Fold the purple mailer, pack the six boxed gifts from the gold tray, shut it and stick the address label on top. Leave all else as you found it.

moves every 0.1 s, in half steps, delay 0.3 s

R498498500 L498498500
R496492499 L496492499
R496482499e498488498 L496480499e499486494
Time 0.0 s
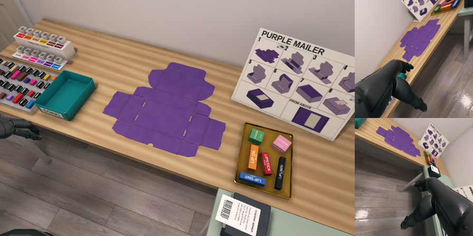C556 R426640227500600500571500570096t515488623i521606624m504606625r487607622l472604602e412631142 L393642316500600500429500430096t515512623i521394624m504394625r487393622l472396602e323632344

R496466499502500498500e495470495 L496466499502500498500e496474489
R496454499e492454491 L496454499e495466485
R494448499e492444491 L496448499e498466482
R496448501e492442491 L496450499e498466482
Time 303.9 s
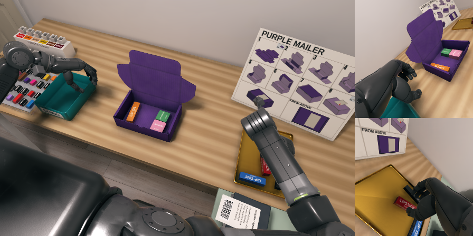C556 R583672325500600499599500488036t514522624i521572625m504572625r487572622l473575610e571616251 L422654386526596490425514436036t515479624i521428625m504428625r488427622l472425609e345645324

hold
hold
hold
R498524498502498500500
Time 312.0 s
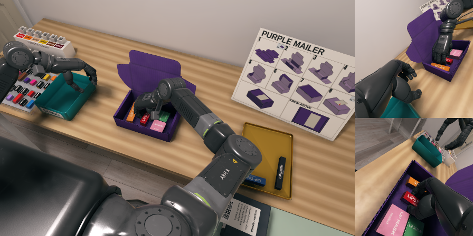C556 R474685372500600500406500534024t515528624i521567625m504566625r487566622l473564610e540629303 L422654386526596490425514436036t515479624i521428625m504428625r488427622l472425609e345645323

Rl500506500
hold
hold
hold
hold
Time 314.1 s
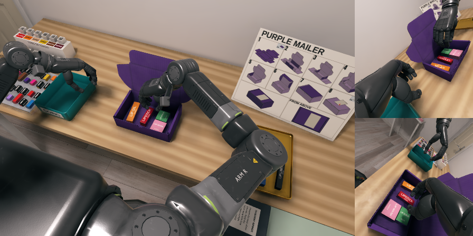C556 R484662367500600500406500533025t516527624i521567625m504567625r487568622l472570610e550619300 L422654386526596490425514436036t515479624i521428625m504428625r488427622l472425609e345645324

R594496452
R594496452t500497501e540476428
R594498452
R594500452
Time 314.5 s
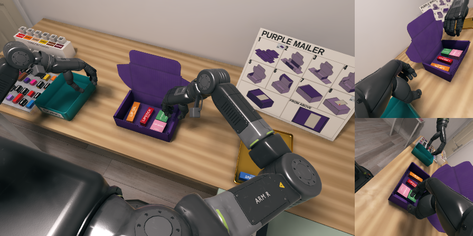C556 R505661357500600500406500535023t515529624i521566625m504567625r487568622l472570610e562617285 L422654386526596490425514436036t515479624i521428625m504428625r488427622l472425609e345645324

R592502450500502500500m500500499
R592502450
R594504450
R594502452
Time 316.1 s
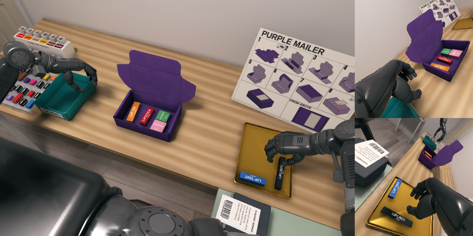C556 R586666316500600500407500538026t515526625i521567625m504567625r487568622l472570610e575603245 L423654386526596490425514436036t515479624i521428625m504428625r488427622l472425609e345645324

hold
hold
hold
hold
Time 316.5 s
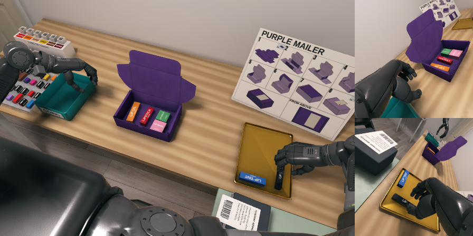C556 R594673313500600500407500538026t515526625i521567625m504567625r487568622l472570610e574606248 L423654386526596490424514436036t515479624i521428625m504428625r488427622l472425609e345645324

R498498502500502500500
R496496503
hold
hold
R498498500
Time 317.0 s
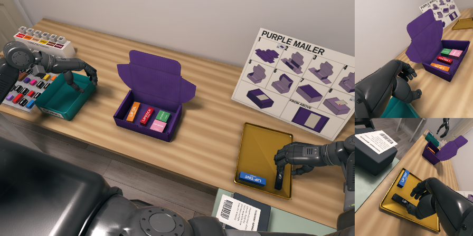C556 R593673313500600500408500538026t515526625i521567625m504567625r487568622l472570610e574606248 L423654386526596490425514436036t515479624i521428625m504428625r488427622l472425609e345645324

hold
R498512500
R498536500
R498552498
R498554498
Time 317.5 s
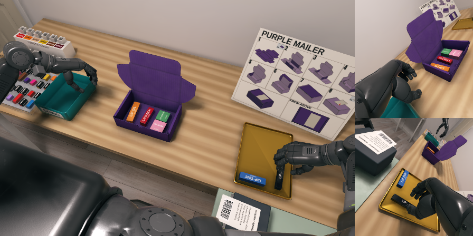C556 R593673313500600500408500538026t515526625i521567625m504567625r487568622l472570610e574606248 L423654386526596490425514436036t515479624i521428625m504428625r488427622l472425609e345645324

R498538500
R498516500
hold
hold
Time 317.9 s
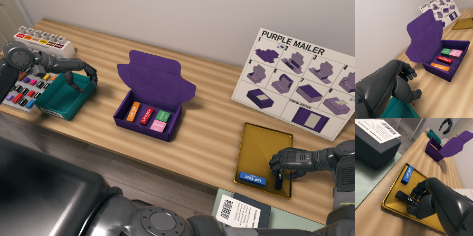C556 R593684313500600500408500538026t515526625i521567625m504567625r487568622l472570610e573610251 L423654386526596490425514436036t515479624i521428625m504428625r488427622l472425609e345645324

Rt500506499i500495500m500495500r500495500l500495500
Ri500490500m500490500
Rt500505500i500495500m500493500r500494500l500494499
Rt500503500i500495500m500495500r500494500l500493499
Rt500504499i500499499m501501500r500493500l500494500
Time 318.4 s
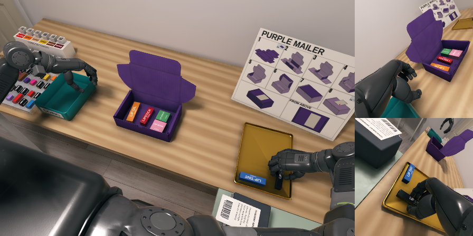C556 R593685313500600500408500538024t515527625i521566625m504566625r487567622l472569610e572612251 L423654386526596490425514436036t515479624i521428625m504428625r488427622l472425609e345645324

Rt501510497i500496498m501499499r500495500
Rt501516494i499493497m501498498r500497499
Rt501516494i499492497m500497498r501497499
R500486500t500515495i499490497m500496498l500498500e504486497
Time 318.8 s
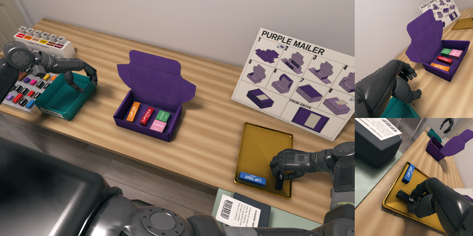C556 R593685313500600500408500538015t515530625i521560626m504560626r487559622l472560609e572612251 L423654386526596490425514436036t515479624i521428625m504428625r488427622l472425609e345645324

R500464500m500496499
R498440500
R496424501
R498434500
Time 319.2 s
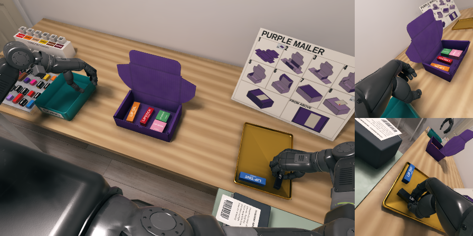C556 R593684313500600500408500538013t516533623i521561625m504560625r488558622l472558610e573611251 L423654386526596490425514436036t515479624i521428625m504428625r488427622l472425609e345645324

R498464500
hold
hold
hold
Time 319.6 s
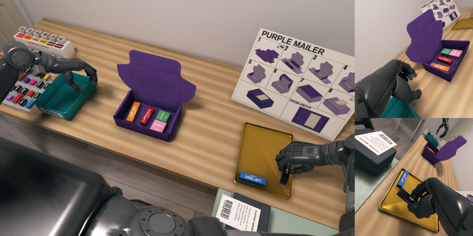C556 R593671313500600500408500538013t516532623i520561625m504560625r488558622l472557609e574604247 L423654386526596490424514436036t515479624i521428625m504428625r488427622l472425609e345645324

R461494520500514500500
R423488541500528502500
R404486547503534504500
R404486547503534504500
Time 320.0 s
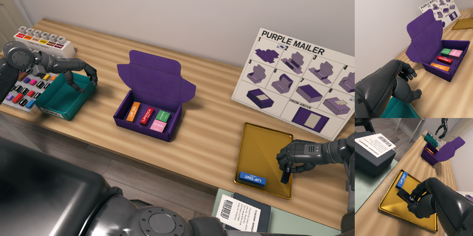C556 R592670314500600500408500540013t516532623i520561625m504560625r488558622l472557609e574604247 L423654386526596490425514436036t515479624i521428625m504428625r488427622l472425609e345645324

R406486548502534502500
R406486550502534502500t499514496i500490497r500497499
R406488548503532504500
R406488548505532503500e501496506
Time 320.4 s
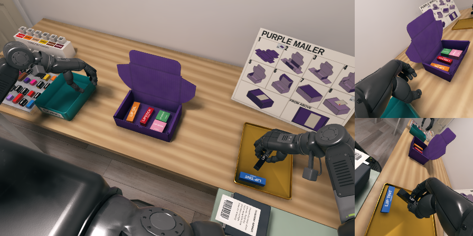C556 R573667323498600501420498561013t516532623i520561625m504560625r488558622l472557609e574601240 L422654386526596490425514436036t515479624i521428625m504428625r488427622l472425609e345645324

R406486548505534503500
R408486548502534502500
R407488546502532502500
R406488546504532501500
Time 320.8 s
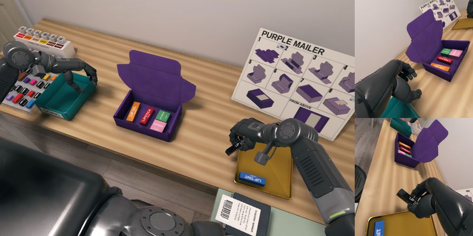C556 R552665333498600503438496578013t516532624i521560625m504560625r487557622l472557609e574600240 L422654386526596490424514436036t515479624i521428625m504428625r488427622l472425609e345645324

R406486548504534501500
R408486548504534501500t498515495i500491497
R408488550504534501500
R409490552504534501500
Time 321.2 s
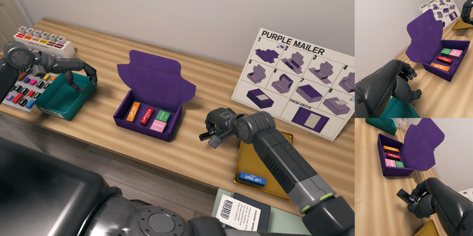C556 R532663343498600506458494591013t516532624i521560625m504559625r487557622l472557609e574605247 L422654386526596490425514436036t515479624i521428625m504428625r488427622l472425609e345645324

R411492553504534501500
R411494553504534501500e444562602
R411496553504534499500e432556606
R412496555504534499500e420550607
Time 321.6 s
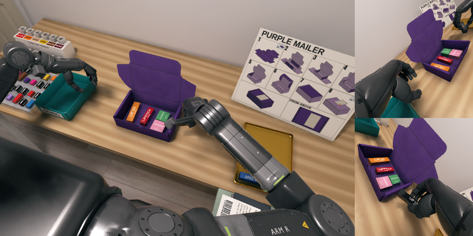C556 R512661354499600509482491598013t515532624i521560625m504560625r487558622l472557609e569617263 L422654386526596490425514436036t515479624i521428625m504428625r488427622l472425609e345645324

R412498555502534500500e409542603
R412498555502534500500e400534597
R413498553504532499500e396524589
R420504547504530497500
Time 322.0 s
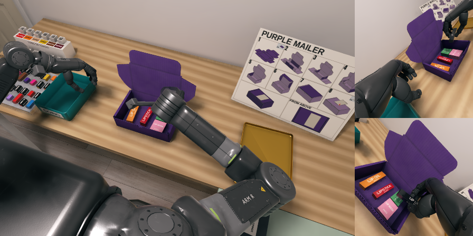C556 R493660366501599511507489599013t515532624i521560625m504560625r487558622l472557609e555630285 L422654386526596490425514436036t515479624i521428625m504428625r488427622l472425609e345645324

R442524535504522497500
R465544520502512500500
R487566507
R498574500
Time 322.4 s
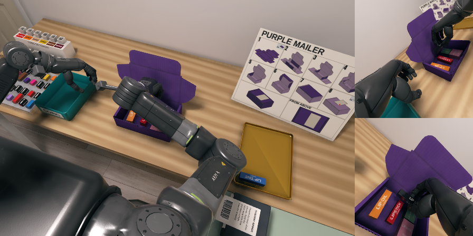C556 R475661377504599512530487595013t515532624i521560625m504560625r487558622l472557609e533635303 L422654386526596490425514436036t515479624i521428625m504428625r488427622l472425609e345645324

R502560498e497516484
R502538498502500500500t499511497i499493498m500498500e500508492
R502518498t500504499i500498499m500499500r500499500
Rt500499500i500501500m500501500r500501500l500501500
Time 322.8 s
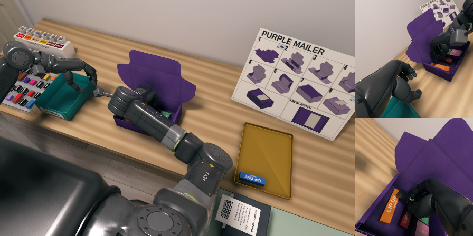C556 R472675379505599512533487594013t515532624i521560625m504560625r487558622l472557609e525640303 L422654386526596490425514436036t515479624i521428625m504428625r488427622l472425609e345645324

Rt500499500i500501500r500502500l500502500
Rt500498500i500502500m500502500r500502500l500503500
Rt500498500i500502500m500502500r500502500l500503500
Rm500502500
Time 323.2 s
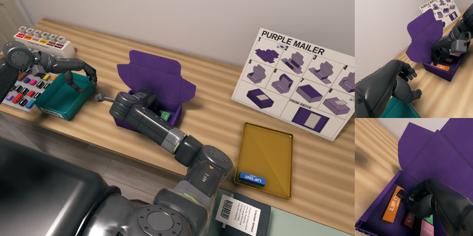C556 R472678379505599513533486593016t516530624i521562625m504560625r487559622l472557609e525642302 L422654386526596490425514436036t515479624i521428625m504428625r488427622l472425609e345645324

Ri500502500m500503500r500503500l500502500
Rr500506499l500507500
Rr500505499
hold
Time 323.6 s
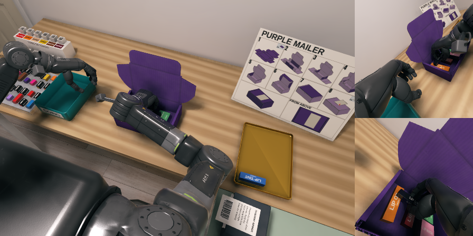C556 R472679379505599513533486594020t515529624i521564625m504563625r487561622l472560609e525642302 L422654386526596490425514436036t515479624i521428625m504428625r488427622l472425609e345645324

hold
hold
hold
R504498497
hold
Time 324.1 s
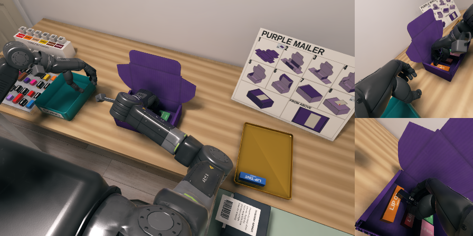C556 R472679379505599513533486593022t515528624i521565625m504565625r487566621l472567610e525642302 L422654386526596490425514436036t515479624i521428625m504428625r488427622l472425609e345645324

hold
R502498498
hold
R502490498
R502454498
R504418497i500501500m500501500l500501500
R518420488
